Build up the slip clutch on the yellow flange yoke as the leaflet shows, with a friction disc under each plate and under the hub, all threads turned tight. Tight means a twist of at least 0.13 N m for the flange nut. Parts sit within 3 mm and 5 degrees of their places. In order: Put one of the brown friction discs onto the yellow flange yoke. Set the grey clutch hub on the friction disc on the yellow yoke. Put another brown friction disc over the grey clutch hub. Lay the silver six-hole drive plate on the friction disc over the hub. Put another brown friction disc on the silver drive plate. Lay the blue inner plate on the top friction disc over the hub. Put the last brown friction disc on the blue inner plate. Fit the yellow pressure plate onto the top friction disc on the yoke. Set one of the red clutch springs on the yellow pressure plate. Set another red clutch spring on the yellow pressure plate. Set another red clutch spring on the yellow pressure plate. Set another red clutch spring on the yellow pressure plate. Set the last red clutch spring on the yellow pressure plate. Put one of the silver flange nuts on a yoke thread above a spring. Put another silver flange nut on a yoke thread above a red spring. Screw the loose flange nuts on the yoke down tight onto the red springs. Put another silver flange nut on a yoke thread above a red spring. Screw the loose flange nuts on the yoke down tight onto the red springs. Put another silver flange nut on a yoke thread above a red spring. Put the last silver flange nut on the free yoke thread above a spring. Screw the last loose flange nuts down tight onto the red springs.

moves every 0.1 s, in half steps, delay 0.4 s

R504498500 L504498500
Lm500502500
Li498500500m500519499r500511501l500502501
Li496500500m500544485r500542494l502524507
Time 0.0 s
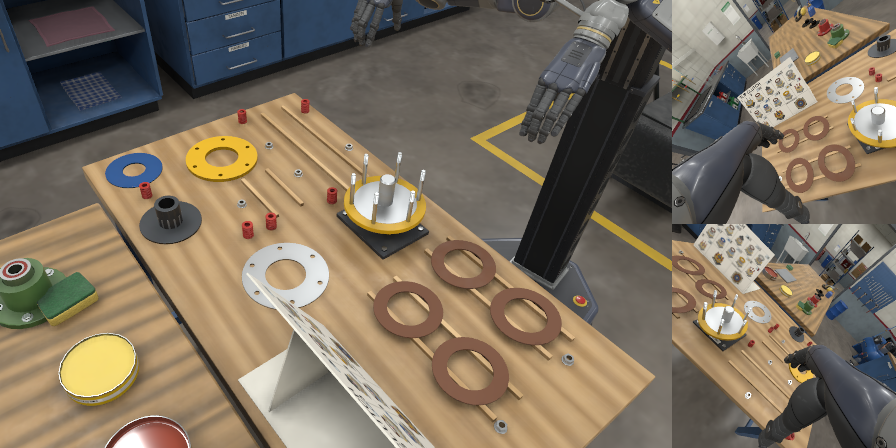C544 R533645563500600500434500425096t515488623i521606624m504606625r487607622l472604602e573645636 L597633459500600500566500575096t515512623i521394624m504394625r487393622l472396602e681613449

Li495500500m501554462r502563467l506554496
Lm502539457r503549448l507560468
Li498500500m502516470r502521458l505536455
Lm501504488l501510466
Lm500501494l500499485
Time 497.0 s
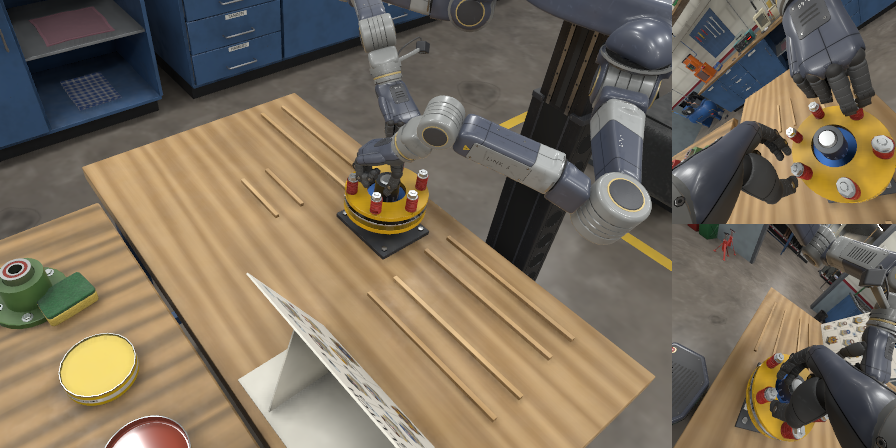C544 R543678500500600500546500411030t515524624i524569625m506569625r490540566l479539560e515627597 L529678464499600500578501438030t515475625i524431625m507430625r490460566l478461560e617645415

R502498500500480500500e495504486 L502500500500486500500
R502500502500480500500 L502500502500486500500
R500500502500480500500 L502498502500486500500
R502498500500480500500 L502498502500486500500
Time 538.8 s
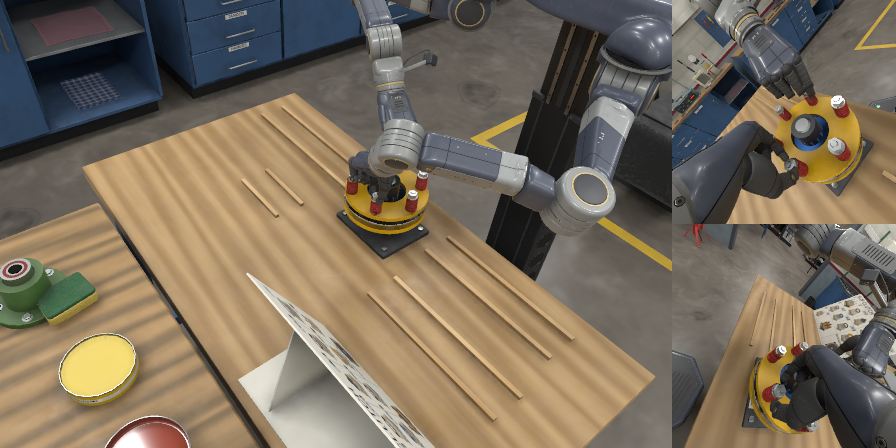C544 R543684500500600500532500405017t515524624i515570625m506543573r490540566l479539560e515625599 L528684464499600500528500404008t520468624i515437625m507455563r490457556l478458551e605647420

Lm499501505r500500502
L506498502t499499500r500500502l501500504
L510498501t499500500m500500502r500500502l500500502
L508498501m500500501r500500502
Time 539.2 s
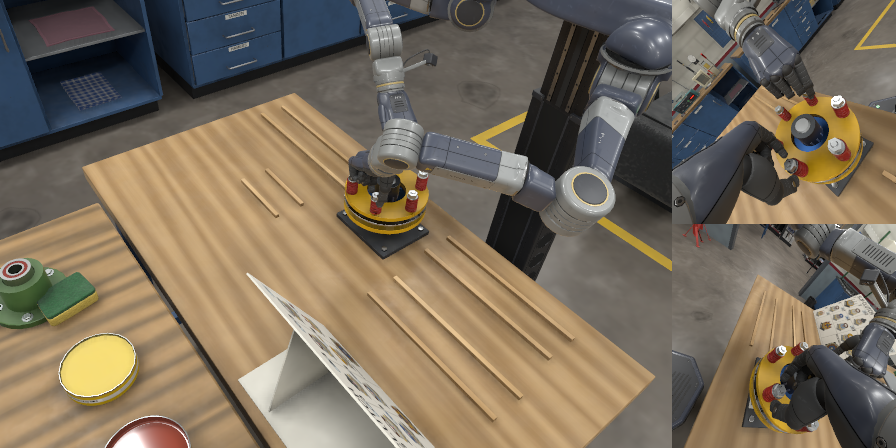C544 R543684500500600500532500405017t515524624i515570625m506543573r490540566l479539560e515625599 L528684464500600500528500404018t517476624i515431625m507456568r490460561l478460554e605647420

Lm500500501r500500502
hold
hold
R502500500500496500500
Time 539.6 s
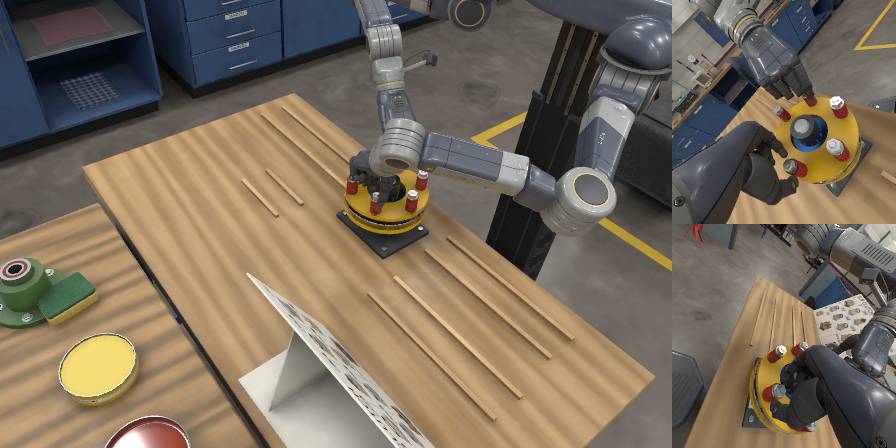C544 R543684500500600500532500405017t515524624i515570625m506543573r490540566l479539560e515625599 L529684464500600500528500404017t516476624i516431625m506456573r490460564l479461559e606647420

R502500500500490500500
R502500500500484500500
R502500500498480500500
R502500500500478500500
R502500500500478500500
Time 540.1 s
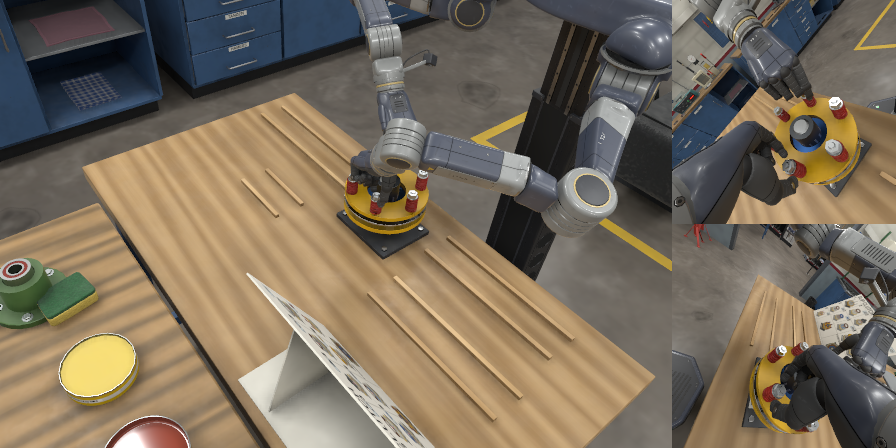C544 R543684500500600500533500406017t515524624i515570625m506543573r490540566l479539560e515625599 L529684464500600500528500404017t515476624i516431625m506457574r490460566l479461560e606647420

R502500500500478500500
R502500500500480500500e495506490
R502500500500484500500
R502500502500488500500
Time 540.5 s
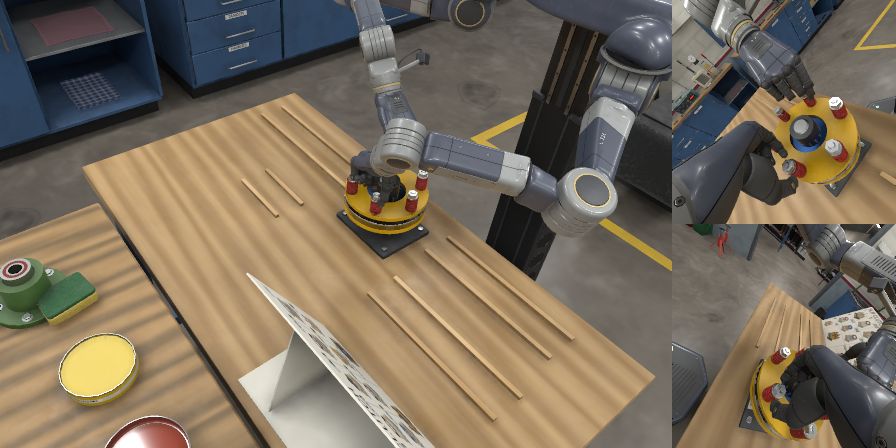C544 R543684500500600500544500410017t515524624i515570625m506543573r490540566l479539560e515629597 L529684464500600500528500404017t515476624i516431625m506457574r490460566l479461560e606647420

hold
hold
hold
hold
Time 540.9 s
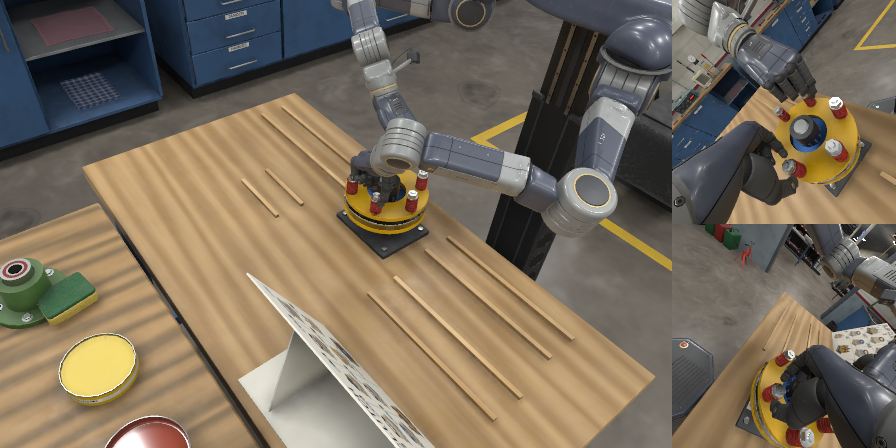C544 R543685499500600500558500418017t515524624i515570625m506543573r490540566l479539560e514631595 L529684464500600500528500404017t515476624i516431625m506457574r490460566l479461560e606647420

Rt500503500i500497500
Rt500504500i500496500
R500498500i500496500
Rt500503500i500496500
Rt500503500i500496500
Rt500503500i500496500
